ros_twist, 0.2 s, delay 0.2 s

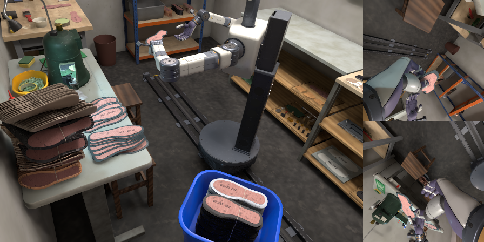R 555 -147 913, 51 86 2, 13 -6 -99, 47, tips 15 16 124, 21 78 125, 4 77 125, -12 78 122, -27 80 110. L 611 94 914, 49 -86 12, -18 4 98, 0, tips 15 -38 124, 21 -54 126, 5 -52 124, -12 -49 121, -28 -50 110. Base. Camera -250 1540 1706, 30 -70 -65, -90 -44 6

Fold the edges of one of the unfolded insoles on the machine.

right_twist: {linear: {x: 0.000, y: 0.000, z: 0.000}, angular: {x: 0.00, y: 0.00, z: 0.00}}
right_gripper: {position: 0.047}
right_thumb: {thumb_x: 0.000, thumb_y: 0.000, thumb_z: 0.000}
right_index: {index_x: 0.000, index_y: 0.000, index_z: 0.000}
right_middle: {middle_x: 0.000, middle_y: 0.000, middle_z: 0.000}
right_ring: {ring_x: 0.000, ring_y: 0.000, ring_z: 0.000}
right_little: {little_x: 0.000, little_y: 0.000, little_z: 0.000}
left_twist: {linear: {x: 0.000, y: 0.000, z: 0.000}, angular: {x: 0.00, y: 0.00, z: 0.00}}
left_gripper: {position: 0.000}
left_thumb: {thumb_x: 0.000, thumb_y: 0.000, thumb_z: 0.000}
left_index: {index_x: 0.000, index_y: 0.000, index_z: 0.000}
left_middle: {middle_x: 0.000, middle_y: 0.000, middle_z: 0.000}
left_ring: {ring_x: 0.000, ring_y: 0.000, ring_z: 0.000}
left_little: {little_x: 0.000, little_y: 0.000, little_z: 0.000}
cmd_vel: {linear: {x: 0.000, y: 0.000}, angular: {z: 0.00}}
